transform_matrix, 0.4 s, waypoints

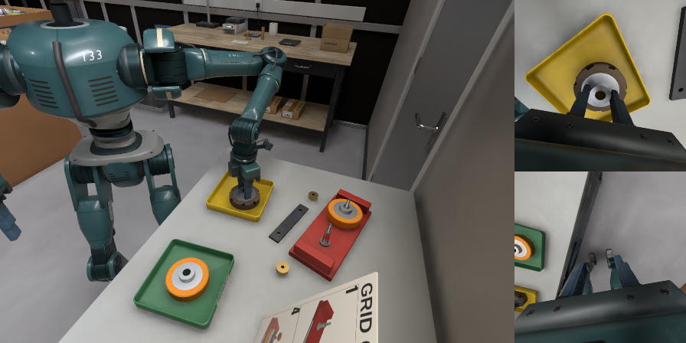R 453 -88 206, 0 -1 -100, 0 -100 1, 51. L 256 398 42, 0 1 -100, 98 20 0, 36. Base. Camera 837 263 583, -76 22 -61, 25 97 4
right matrix: 1.000 0.000 0.004 0.453 0.000 -1.000 -0.006 -0.088 0.004 0.006 -1.000 0.206; gripper: 0.051
left matrix: -0.203 0.979 -0.004 0.256 0.979 0.203 0.009 0.398 0.009 -0.002 -1.000 0.042; gripper: 0.036
base: 0.000 0.000 0.000

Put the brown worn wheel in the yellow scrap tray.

right matrix: 1.000 0.000 0.003 0.453 0.000 -1.000 -0.006 -0.088 0.003 0.006 -1.000 0.207
left matrix: -0.203 0.979 -0.003 0.255 0.979 0.203 0.009 0.397 0.009 -0.001 -1.000 0.039; gripper: 0.048
